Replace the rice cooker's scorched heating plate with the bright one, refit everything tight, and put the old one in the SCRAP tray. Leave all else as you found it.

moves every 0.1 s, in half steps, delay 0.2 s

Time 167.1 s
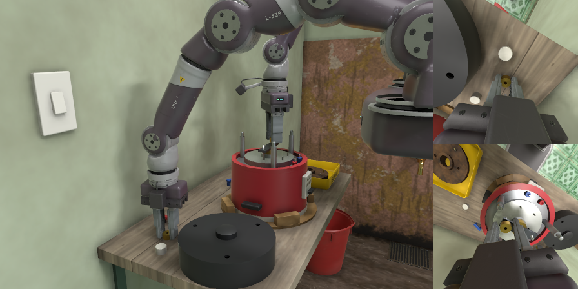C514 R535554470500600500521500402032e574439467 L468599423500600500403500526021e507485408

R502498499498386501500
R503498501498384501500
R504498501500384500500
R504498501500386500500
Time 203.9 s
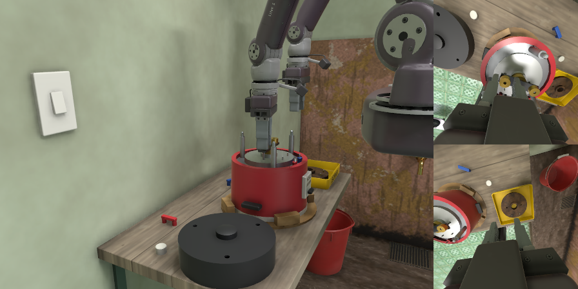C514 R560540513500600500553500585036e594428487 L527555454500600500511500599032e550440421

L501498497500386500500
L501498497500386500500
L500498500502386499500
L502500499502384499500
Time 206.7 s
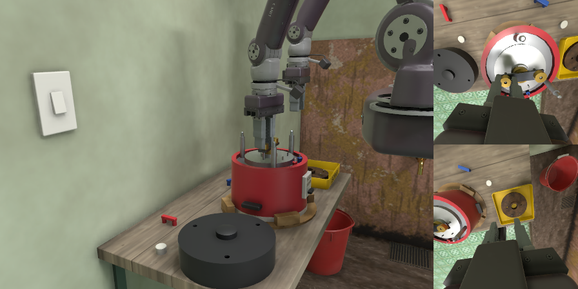C514 R560540513500600500553500585036e594428487 L527555453501600500588499548021e550440421

L501500502501614502500
L501500502501614502500
L501500502501614502500
L501500502501614502500
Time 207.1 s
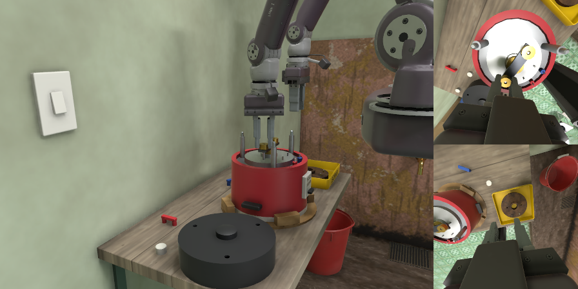C514 R560540513500600500553500585036e594428487 L527555453501600500594499467021e550440421

L503500501501616502500
L503500501501616502500
L503500501501614502500
L503500501501614502500
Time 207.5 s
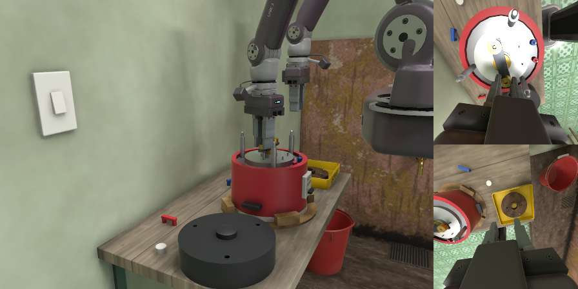C514 R560541513500600500553500585036e594428487 L527555453500600499538499408021e550440421

L503500501500616500500
L503500501500616500500
L503500501500608500500
L502500499500568500500
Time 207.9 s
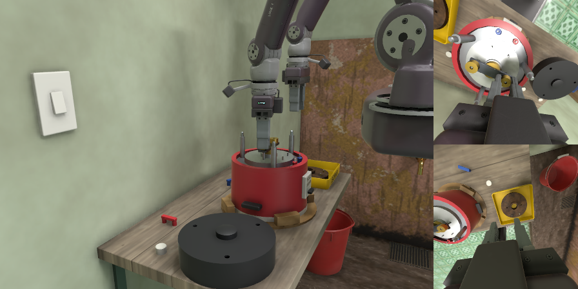C514 R560540513500600500553500585036e594428487 L527555454500600499457499410021e550440421

L502500499500526500500
hold
hold
L502498499500500500511
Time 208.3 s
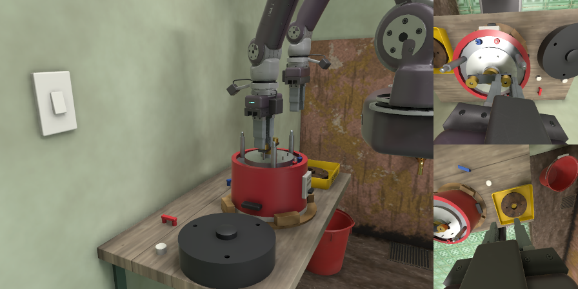C514 R560540513500600500553500585036e594428487 L527555454500600499432500427021e550440421

hold
hold
hold
L501500497502492499500
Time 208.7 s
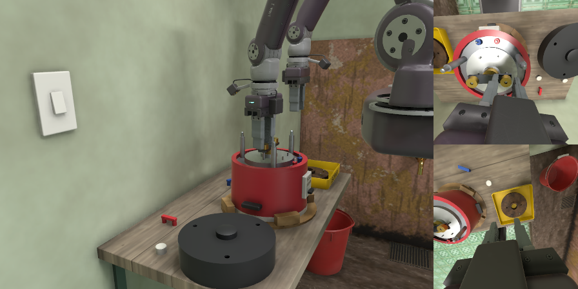C514 R560541513500600500553500585036e594428487 L527555454500600499432499427032e550440422

L501500497502452499500
L501498497500410500500
L502498499500390500500
L502498499500386500500
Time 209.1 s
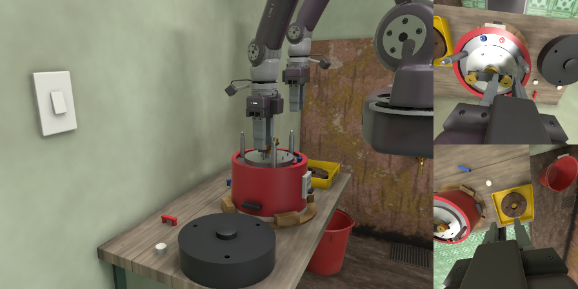C514 R560540513500600500553500585036e594428487 L527555454500600500450500413032e550440421

L501498497500386500500
L501498497500386500500
L501500497502386499500
L501500497502384499500
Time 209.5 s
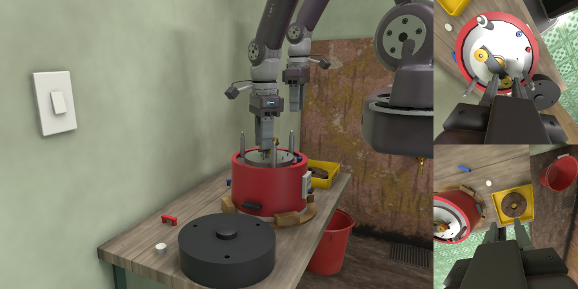C514 R560541513500600500553500585036e594428487 L527555454500600500540500408032e550440421

L501498497500384500500
L502498499500386500500
L502498499500386500500
L501498497502386499500
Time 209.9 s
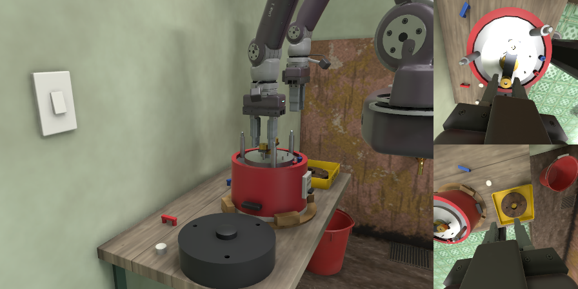C514 R560540513500600500553500585036e594428487 L527555454500600500595500468032e550440421

L501498497502386499500
L501500497501386497500
L501500497499384498500
L501498497500384500500
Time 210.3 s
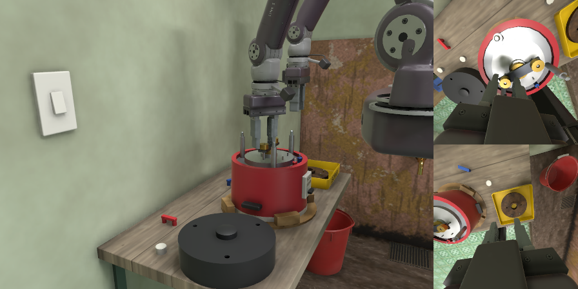C514 R560540513500600500553500585036e594428487 L527555454500600500592500539032e550440421

L502498499500386500500
L502498499502386499500
L501498497502386499500
L501498497502386499500
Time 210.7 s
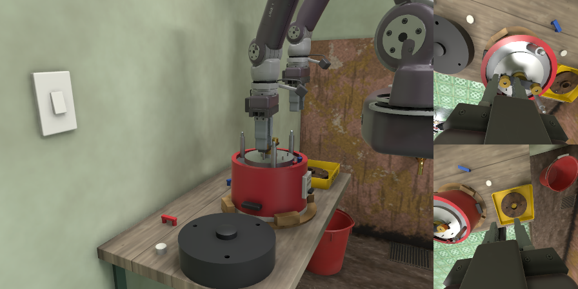C514 R560541513500600500553500585036e594428487 L527555454500600500522500598032e550440422

L501498497500384500500
L499498498500384500500
L500498500502386499500
L502500499502386499500
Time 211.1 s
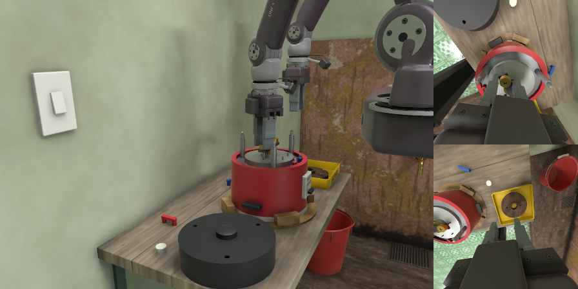C514 R560540513500600500553500585036e594428487 L527555454500600500451500587032e550440422

L501500497500386500500
L501498497500392500500
L501498497500432500500
L501498497500474500500
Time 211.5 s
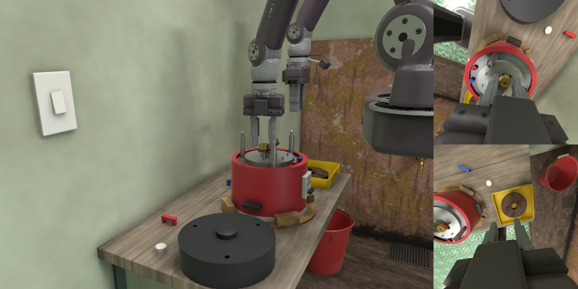C514 R560541513500600500553500585036e594428487 L527555454500600500401500513032e550440422

hold
L501498497500500500468
hold
hold
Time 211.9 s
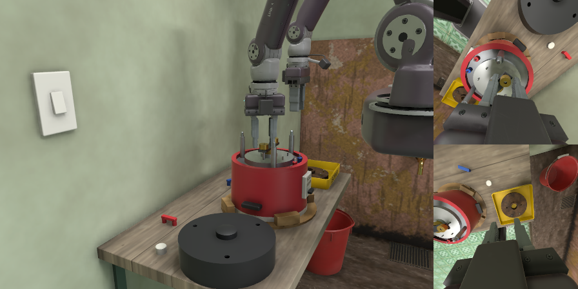C514 R560541513500600500553500585036e594428487 L527555454500600499400500502030e550440422

hold
L502500499503508501500
L502500499501548502500
L502500499500590500500
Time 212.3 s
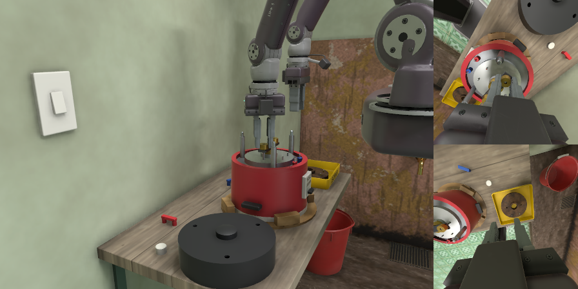C514 R560540513500600500553500585036e594428487 L527555454500600500400500504021e550440422

L502500499500610500500
L500500500500614500500
L500500500500614500500
L500500500501614502500
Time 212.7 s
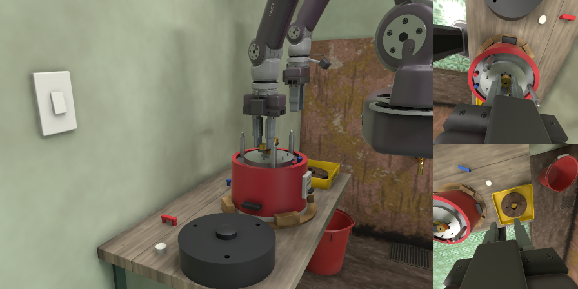C514 R560540513500600500553500585036e594428487 L527555454500600500428500569021e550440422

L500500500501614502500
L500500500501616502500
L500500500500616500500
L500500500499614503500
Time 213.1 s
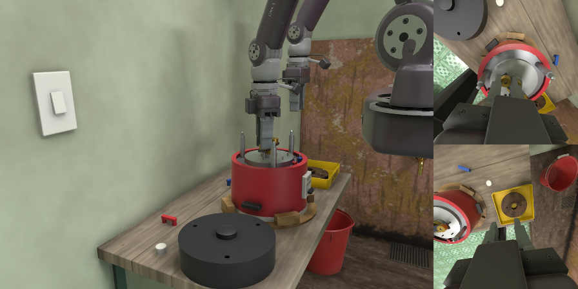C514 R560540513500600500553500585036e594428487 L527555454500600500503500600021e549440422

L500500500501614502500
L501500502501614502500
L501500502500614500500
L501500502500614500500
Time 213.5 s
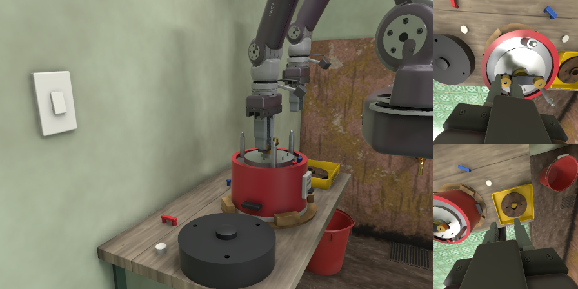C514 R560540513500600500553500585036e594428487 L527555453500600500576500565021e549440422

L501500502501616502500
L501500502501616502500
L501500502501614502500
L501500502501614502500
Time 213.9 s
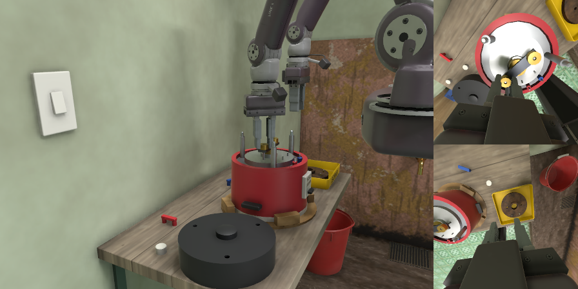C514 R560540513500600500553500585036e594428487 L527555453501600500599499487021e549440422

L503500501501614502500
L503500501501616502500
L503500501501616502500
L503500501501616502500
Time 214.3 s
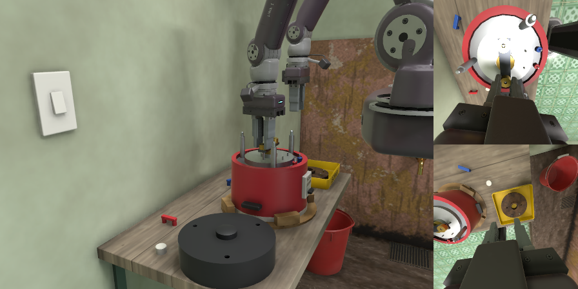C514 R560540513500600500553500585036e594428487 L527555453501600499557499418021e549440422

L503500501501614502500
L503500501500614500500
L503500501500614500500
L503500501500608500500
